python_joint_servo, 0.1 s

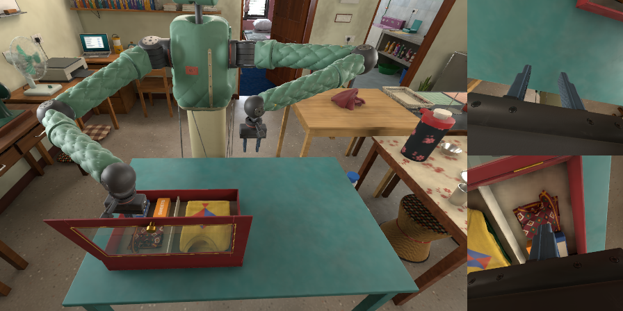R joints 73 38 -78 89 -107 94 -128, 864 -203 156, 1 -8 -100, -3 -100 8, 0. L joints 106 59 -118 136 85 -74 75, 538 237 214, 0 0 -100, 0 -100 0, 45. Torso joints 727. Base. Camera 1319 102 813, -77 6 -63, 5 100 3
right.servo_j([1.276, 0.660, -1.370, 1.557, -1.871, 1.633, -2.242])
right.gripper.move(0.000)
left.servo_j([1.847, 1.035, -2.053, 2.369, 1.484, -1.299, 1.313])
left.gripper.move(0.045)
torso.move(0.727)
base.move(0.000, 0.000, 0.000)

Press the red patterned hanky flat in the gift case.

right.servo_j([1.268, 0.601, -1.391, 1.500, -1.886, 1.627, -2.262])
